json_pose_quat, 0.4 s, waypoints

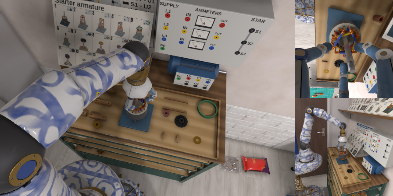R 446 -75 181, 7 -1 -100, 95 -30 7, 50, tips 0 -35 146, 28 16 146, -28 16 146. Base. Camera 120 -158 797, 48 7 -87, 22 -97 4
{"arm": {"position": [0.446, -0.075, 0.181], "rotation": [0.026, 0.807, 0.589, 0.026], "gripper": 0.050, "thumb": [0.000, -0.035, 0.146], "index": [0.028, 0.016, 0.146], "middle": [-0.028, 0.016, 0.146]}, "base": [0.000, 0.000, 0.000]}

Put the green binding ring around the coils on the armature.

{"arm": {"position": [0.518, -0.213, 0.147], "rotation": [0.018, 0.756, 0.654, 0.018], "gripper": 0.097, "thumb": [0.000, -0.057, 0.146], "index": [0.048, 0.028, 0.147], "middle": [-0.049, 0.028, 0.146]}}
